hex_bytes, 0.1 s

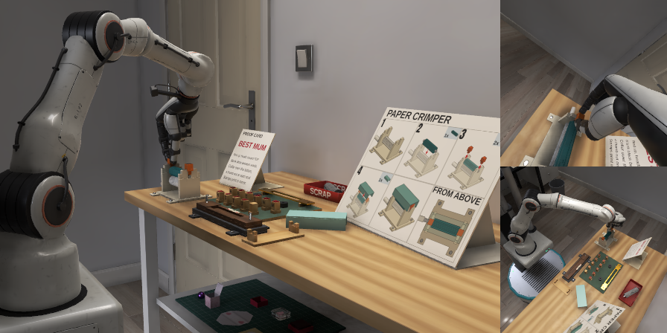R -234 256 1652, -1 100 3, -51 -3 86, 3, tips 22 49 176, 23 84 178, 10 64 89, -14 60 80, -31 59 73. Camera 365, 0 17 99, 100 1 0

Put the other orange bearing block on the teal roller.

805813807800800800FFF800800800800800800800800800800800800800800800
